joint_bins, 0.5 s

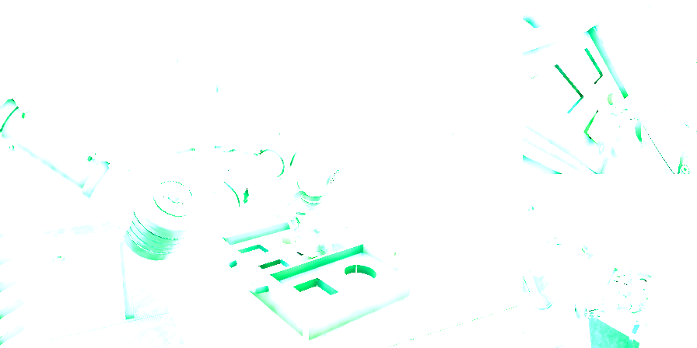R joints 16 53 81 71 -69 -80, 484 -539 47, 30 -33 -89, 50 85 -16, 28, tips 15 16 124, 15 74 125, 6 45 62, -10 43 56, -22 41 51. Torso joints 376. Base. Camera -395 -825 495, 86 40 -31, 43 -90 2

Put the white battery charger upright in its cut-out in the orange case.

92 149 136 179 189 107 35 128 128 128 128 128 128 128 128 128 128 128 128 128 128 128 128 128 128 128
